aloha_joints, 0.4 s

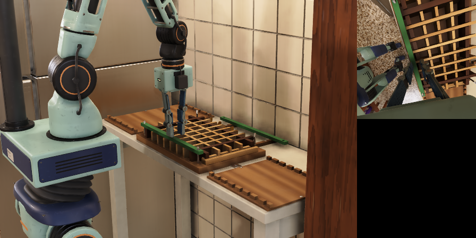R joints 13 13 25 135 -10 32 -71, 355 56 80, 1 0 -100, 100 1 1, 25. Torso joints 424. Base. Camera -465 -1295 590, 50 81 -29, 85 -53 -3
[0.230, 0.233, 0.430, 2.363, -0.179, 0.560, -1.237, 0.18, 0.424, 0.000, 0.000, 0.000]

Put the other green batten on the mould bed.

[0.209, 0.370, 0.398, 2.089, -0.231, 0.677, -1.239, 0.18, 0.424, 0.000, 0.000, 0.000]
